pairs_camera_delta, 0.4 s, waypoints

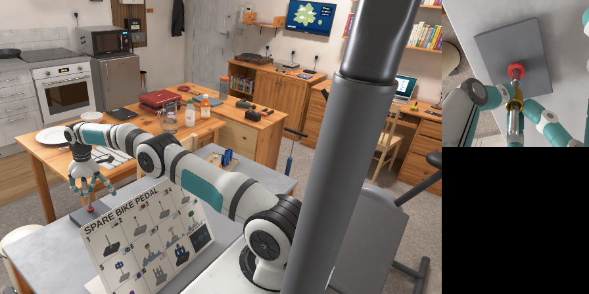R -506 169 1149, -9 87 49, -32 44 -84, 14, tips 0 -14 147, 93 -31 143, 8 12 147, -9 13 147, -97 -31 142. Base. Camera 1721, 7 -88 -47

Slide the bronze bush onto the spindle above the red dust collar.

position x=-2 y=+20 z=+11 rotation rx=+0.1 ry=+0.0 rz=+0.1 grip=-13 thumb thumb_x=+0 thumb_y=+6 thumb_z=-2 index index_x=+1 index_y=+0 index_z=+0 middle middle_x=-4 middle_y=-6 middle_z=-3 ring ring_x=+3 ring_y=-6 ring_z=-3 little little_x=+0 little_y=+0 little_z=+0 | base forward=+0 left=+0 turn_left=+0.0
